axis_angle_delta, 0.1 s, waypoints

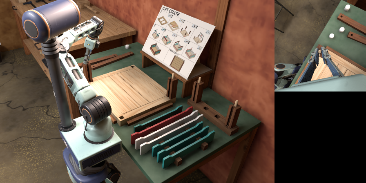R 230 566 208, -24 26 -94, 71 70 1, 12. Base. Camera -301 -827 1001, 45 67 -58, 83 -56 0

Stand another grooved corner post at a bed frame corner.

position: 0.0 0.0 0.0; rotation: 0.91 -0.21 -0.37 0.3; gripper: 2.5
base: 0.0 0.0 0.0
